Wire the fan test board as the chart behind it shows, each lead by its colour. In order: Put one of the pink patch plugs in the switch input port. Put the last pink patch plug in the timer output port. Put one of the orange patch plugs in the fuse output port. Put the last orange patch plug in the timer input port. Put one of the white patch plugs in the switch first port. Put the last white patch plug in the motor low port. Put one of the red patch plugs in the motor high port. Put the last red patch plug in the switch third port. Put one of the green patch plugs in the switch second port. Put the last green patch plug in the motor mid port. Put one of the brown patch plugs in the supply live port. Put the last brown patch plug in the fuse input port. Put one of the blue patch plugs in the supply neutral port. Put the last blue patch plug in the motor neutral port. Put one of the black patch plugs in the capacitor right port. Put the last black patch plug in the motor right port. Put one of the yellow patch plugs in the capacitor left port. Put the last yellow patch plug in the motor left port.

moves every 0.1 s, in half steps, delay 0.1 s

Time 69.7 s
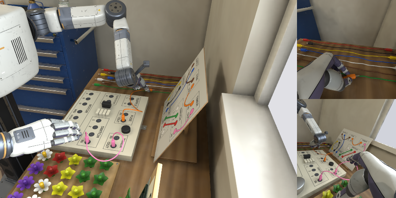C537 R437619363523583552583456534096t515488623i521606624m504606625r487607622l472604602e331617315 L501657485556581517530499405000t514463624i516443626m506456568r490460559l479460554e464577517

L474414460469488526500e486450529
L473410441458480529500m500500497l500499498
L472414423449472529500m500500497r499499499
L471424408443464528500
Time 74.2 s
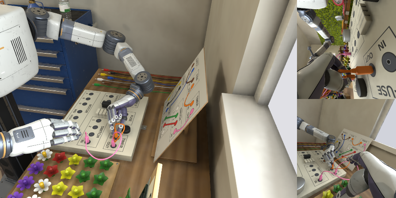C537 R437619363523583552583456534096t515488623i521606624m504606625r487607622l472604602e331617315 L473651403500564423596521517000t512462624i516443626m507455562r490457556l478458551e459611511

hold
hold
L500506500
L500500500500500500500t507478491i505526488m500500502r500501502l501501501e497510501
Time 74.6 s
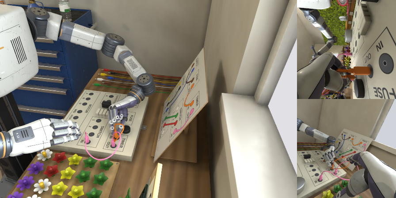C537 R437619363523583552583456534096t515488623i521606624m504606625r487607622l472604602e331617315 L472651403497563422595526517000t510462624i516443626m507455562r490457556l478458551e459613510

L499494497502500497500t506494498i502508496m500501507r500501504l501502505e498508499
L501488494506502494500t505505501i500496499m500501507r500502508e501498494
L500480491509502491500t504506500i499494499
L499478490509502491500t503500500i499499500m500500502r500501505l500500502
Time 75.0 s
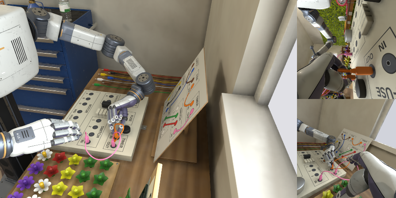C537 R437619363523583552583456534096t515488623i521606624m504606625r487607622l472604602e331617314 L472651403498564423596524517001t513465624i516442626m507456568r490459561l479460555e459614510

L499484493507500492500t501496499i500501499m500501505l500501504
L500492496505500496500t501488497i502510497m500501503r500499500l501501502
L501498498t501482494i502516494m500500498r500500497l501500498
L500504500i502514495m500500497r500500497l501499497
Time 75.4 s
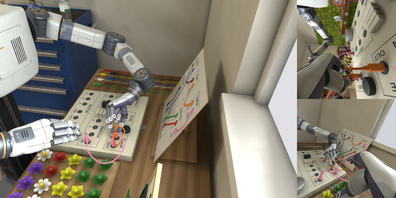C537 R437619363523583552583456534096t515488623i521606624m504606625r487607622l472604602e331617315 L472647401501568427597518517000t516463623i516443624m507457573r490460565l479461559e460610509

Lt502484494i503515494m500500497r500500497
L500506500m500500497r500500497l500500498
L502508501l500500498
L502510501m500500497r500500497l500500498
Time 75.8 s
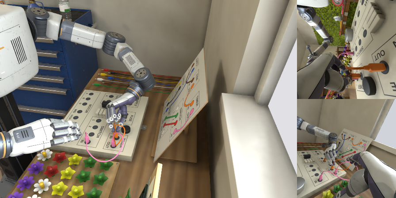C537 R437619363523583552583456534096t515488623i521606624m504606625r487607622l472604602e331617315 L473647401501568427597518517000t516461623i517445624m507456569r490459561l479460555e460610509

L502514501m500500497l500499498
L502518501m500500497r500499497l500499498
L503520502t502485494m500500497l500499498
L505522503
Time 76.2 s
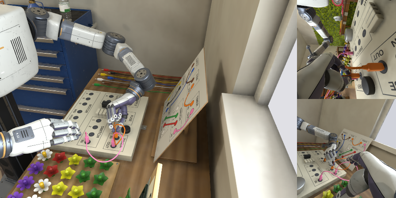C537 R437619363523583552583456534096t515488623i521606624m504606625r487607622l472604602e331617315 L473648401501568427597518517000t514460623i517444624m507456565r490459558l478459553e460611509

L505524503m500499499r500499499l500499499
L504524505
L504520505
Lr499499499
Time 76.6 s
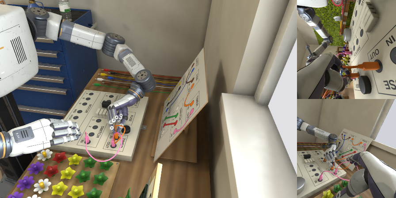C537 R437619363523583552583456534096t515488623i521606624m504606625r487607622l472604602e331617315 L473649402500568426597518517000t512459622i517443624m507456563r490458557l478458551e460612509

L503520502
L504522500
L502522501
L499522502
hold
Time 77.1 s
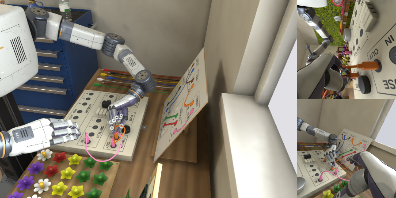C537 R437619363523583552583456534096t515488623i521606624m504606625r487607622l472604602e331617315 L473650402500567426597518517000t512458622i517443624m507455563r490457556l478458551e460612508

hold
hold
L501520503t505489496i502515494r500500501
L501516503t504498499i500506498m499499503r500501502l501502503
L501510503t503508502i499496501m499501509r500502505l501502506
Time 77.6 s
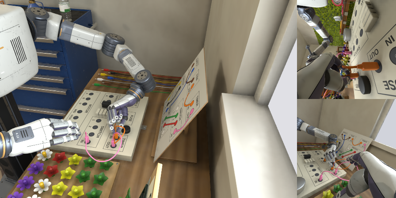C537 R437619363523583552583456534096t515488623i521606624m504606625r487607622l472604602e331617315 L473650402500567426597518517000t512458622i517443624m507455563r490457556l478458551e459612509

L501502503t503513502i499492501m500501507r500502508l501502507
L500488504504500500500t504515502i499490501
L499466506507500499500t502510501i499491500m500500502r500500504l500501503
L499448511516500500500t500503500i499497500m500500502r500500502e516450504
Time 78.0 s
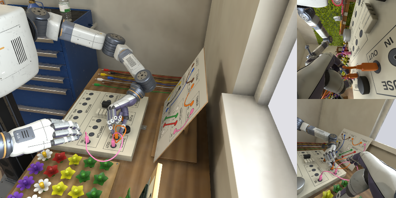C537 R438619363523583552583456534096t515488623i521606624m504606625r487607622l472604602e331617315 L473649402500569427597518517010t515470624i515436625m507456571r490460564l479461558e460611509

L498440515527500501500m500500502
L502432522539498504500i500502500m500500502
L497430530547496510500
L490434550544492520500
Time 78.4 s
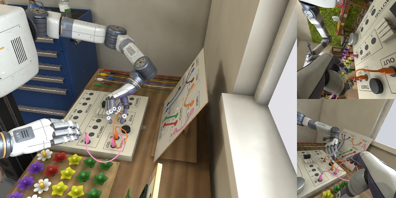C537 R437619363523583552583456534096t515488623i521606624m504606625r487607622l472604602e331617315 L473638406500580440597515521014t515474624i515432625m507456573r490460566l478461559e463600509

L484446574536486529500e500456537
L482462602522478538500e485480583
L476472620511472543500e468502618
L473484629506466542500e452512636
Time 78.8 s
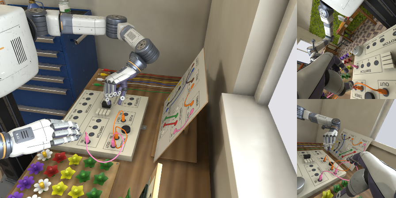C537 R437619363523583552583456534096t515488623i521606624m504606625r487607622l472604602e331617315 L470627420488592462590526535014t515474624i515433625m507456574r490460566l478461559e463590516

L471488630510466540500e442502632
L471494630513466537500e432494625
L469498629518466533500
L469500629522466531500
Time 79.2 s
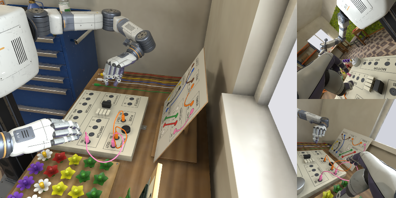C537 R437619363523583552583456534096t515488623i521606624m504606625r487607622l472604602e331617315 L464624447472589463569545557014t515474624i515433625m507456574r490460566l478461559e452591543

L469504629527468526500
L470508628530470524500
L470516623534472521500
L471530617539474520500
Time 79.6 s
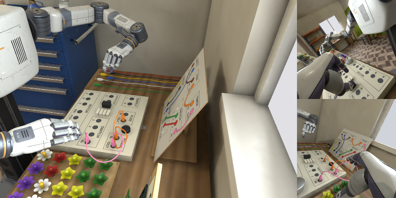C537 R437619363523583552583456534096t515488623i521606624m504606625r487607622l472604602e331617315 L457624474463588471544544578014t515474624i515433625m507456574r490460566l478461559e434588564

L475546610543476517500
L476564604544480516500
L476576596545484514500
L476580580540488511500
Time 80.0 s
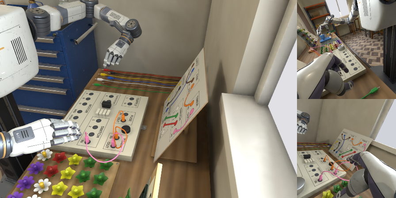C537 R437619363523583552583456534096t515488623i521606624m504606625r487607622l472604602e331617315 L451633498455589489524523594014t515474624i515433625m507456574r490460566l478461559e419584573

L478578563534492510500
L479572541522496510500
L483560522512500507500
L488542509506500506500
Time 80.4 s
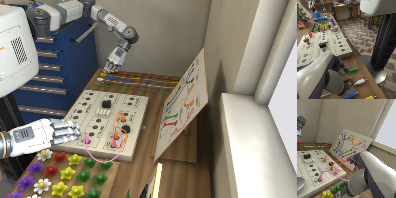C537 R437619363523583552583456534096t515488623i521606624m504606625r487607622l472604602e331617314 L446649512448585507516502599014t515474624i515433625m507456574r490460566l478461559e415584575

L494526503
L497512501
L498504499
hold
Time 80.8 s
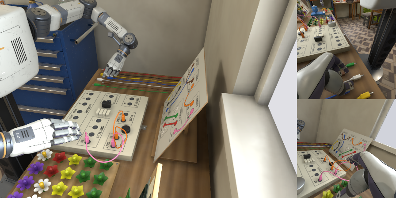C537 R437619363523583552583456534096t515488623i521606624m504606625r487607622l472604602e331617314 L444655514446584509516500599014t515474624i515433625m507456574r490460566l478461559e416585575

hold
hold
L496504500502500505500
L487510502501500510500
L480518503502498517500
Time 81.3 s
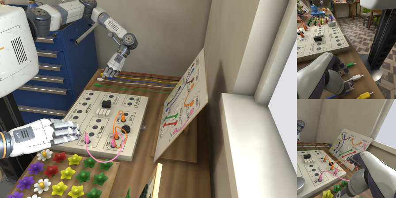C537 R437619363523583552583456534096t515488623i521606624m504606625r487607622l472604602e331617314 L444656514444583509516500599014t515474624i515433625m507456574r490460566l478461559e416585575

L475524504503498520500
L480526503504498518500
L487524502503500511500
L493516501
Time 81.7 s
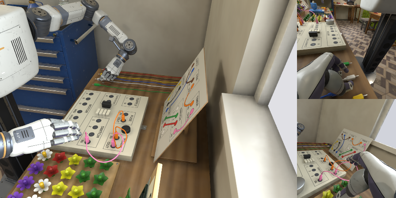C537 R437619363523583552583456534096t515488623i521606624m504606625r487607622l472604602e331617314 L439660515435575510515500599014t515474624i515433625m507456574r490460566l478461559e418587574

L496510500t500496500i500505500
L500506500
L500506500t500496500i501505500
L500506500t500497500i501505500
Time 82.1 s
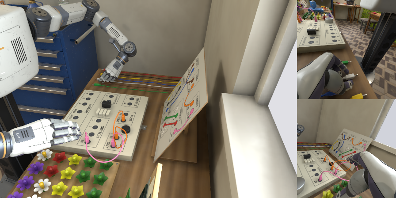C537 R437619363523583552583456534096t515488623i521606624m504606625r487607622l472604602e331617314 L438662515434574511516500599009t515470624i515437626m507456574r490460566l478461559e419588573

Lt500497500i501505500
Lt500497500i500505500
Lt500496500i500505500
Lt500501500i500502500
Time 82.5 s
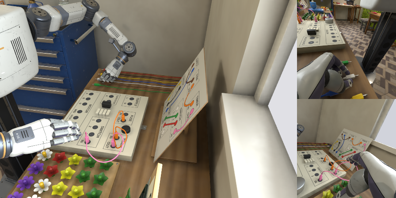C537 R437619363523583552583456534096t515488623i521606624m504606625r487607622l472604602e331617314 L438662514435575510515500599003t515467624i516442626m506456574r490460565l478461559e419588573

L500506500501500503500t500494498i501508497m500500499r500499500l501500499
Lt501486495i503515493m500500497r500499497l501500497
Lt502480493i504519492r501500497
L501504503i503517492m500500497r501500497l501500497
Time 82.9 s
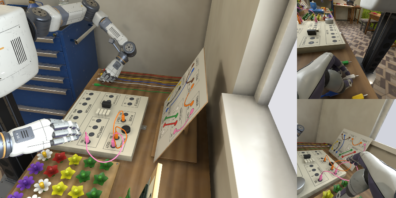C537 R437619363523583552583456534096t515488623i521606624m504606625r487607622l472604602e331617315 L438662514434575510515501599001t515467624i517445625m506456572r490460564l479461558e419588573

Li500517492m500500497r500500497l501499497
Lt504482494i498518492m500500497r500500497
Li502518492m500500497r500500497l500500498
Li499519492m500500497r500499497l500500498
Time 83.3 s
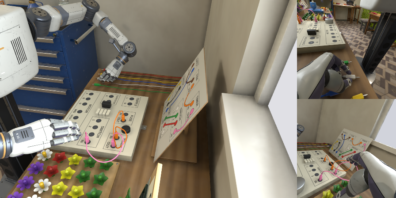C537 R437619363523583552583456534096t515488623i521606624m504606625r487607622l472604602e331617314 L438662514434575510516501599000t514465623i522445625m507456568r490460560l479460554e419588573

hold
Lt505483494i495519491m500500497r500499498l500499498
hold
Lt507483494m500499498r500499499l500499499
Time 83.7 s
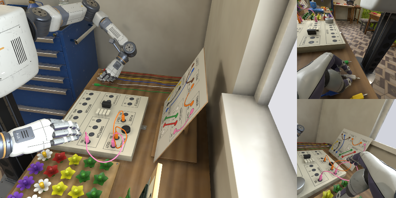C537 R437619363523583552583456534096t515488623i521606624m504606625r487607622l472604602e331617314 L438662515434574510515500599000t514464623i520444626m507456565r490459557l478460552e419588573

Li502519492m500499498l500499499
hold
L500500500500500500500t502482493i502518492r500498500l500499500
Li499519491
